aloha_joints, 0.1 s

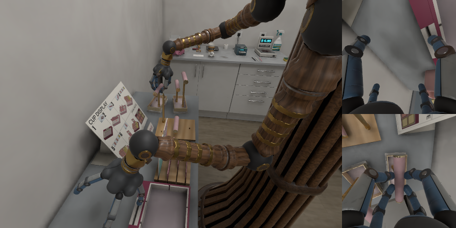R joints 83 71 -110 116 54 -72 93, 580 -430 169, 24 -1 -97, 59 -79 16, 39, tips 0 -29 177, 30 1 177, 1 30 177, -28 -1 178. L joints 78 -10 -60 119 -4 -86 -7, 603 339 118, 46 8 -88, -85 -22 -47, 195, tips 0 110 179, 110 0 179, 0 -110 179, -110 0 179. Torso joints 542. Base. Camera 352 667 719, 11 -82 -56, -99 -14 2
[1.360, -0.179, -1.055, 2.086, -0.073, -1.508, -0.123, 1.00, 0.000, 0.110, 0.179, 0.110, 0.000, 0.179, 0.000, -0.110, 0.179, -0.110, 0.000, 0.179, 1.447, 1.232, -1.913, 2.028, 0.942, -1.254, 1.628, 0.20, 0.000, -0.029, 0.177, 0.030, 0.001, 0.177, 0.001, 0.030, 0.177, -0.028, -0.001, 0.178, 0.542, 0.000, 0.000, 0.000]

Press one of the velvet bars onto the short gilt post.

[1.360, -0.173, -1.061, 2.084, -0.073, -1.511, -0.116, 1.00, 0.000, 0.110, 0.179, 0.110, 0.000, 0.179, 0.000, -0.110, 0.179, -0.110, 0.000, 0.179, 1.441, 1.221, -1.924, 2.004, 0.943, -1.247, 1.618, 0.12, 0.000, -0.017, 0.172, 0.012, 0.000, 0.168, 0.000, 0.013, 0.169, -0.009, 0.000, 0.168, 0.541, 0.000, 0.000, 0.000]
